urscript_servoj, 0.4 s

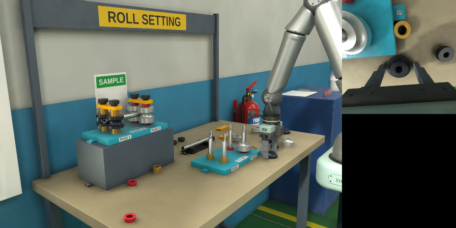R joints 97 18 6 144 -6 19 3, 30 -299 866, 0 0 -100, -100 0 0, 67. Torso joints 519. Base. Camera 1135 193 1272, -72 -66 -20, -67 74 -3
servoj([1.6984, 0.3099, 0.1006, 2.5138, -0.0998, 0.3232, 0.0610])
rq_move(99)
set_torso([0.519])
set_base([0.000, 0.000, 0.0000])

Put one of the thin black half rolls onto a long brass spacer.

servoj([1.7010, 0.2912, 0.1054, 2.5124, -0.0930, 0.3430, 0.0567])
rq_move(145)
